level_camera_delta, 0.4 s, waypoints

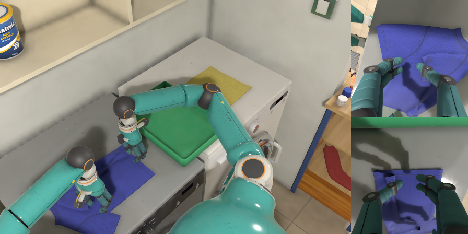R -160 951 728, 1 100 -1, 74 -2 -67, 28, tips 0 -23 146, 12 22 147, -12 22 147. L -260 951 530, 0 100 -1, -95 1 31, 28, tips 0 23 146, 12 -22 147, -12 -22 147. Base. Camera 1003, -1 72 69, 100 1 0

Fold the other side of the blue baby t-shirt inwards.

R544507455501500501499t500500500i500500500m500500500 L539508457501496501501t500500500i500500500m500501500 B500500500
